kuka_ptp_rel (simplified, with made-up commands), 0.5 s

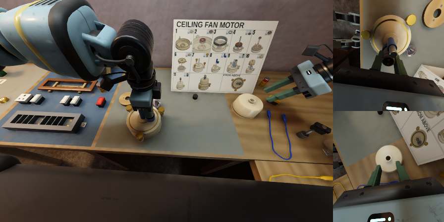R joints 115 72 -79 95 113 -78 125, 519 -371 934, 12 49 -86, 97 -24 1, 40. L joints 134 28 -95 117 -80 86 -2, 417 79 934, 2 0 -100, 100 1 2, 29. Torso joints 357. Base. Camera 200 5 1246, 57 4 -82, 6 -100 0

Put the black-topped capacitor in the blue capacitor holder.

R: PTP_REL {A1 0.08, A2 0.18, A3 0.05, A4 0.29, A5 0.00, A6 0.00, A7 0.14}
L: PTP_REL {A1 0.66, A2 0.38, A3 0.74, A4 0.34, A5 0.77, A6 0.45, A7 0.15}
L: GRIP(22.8)
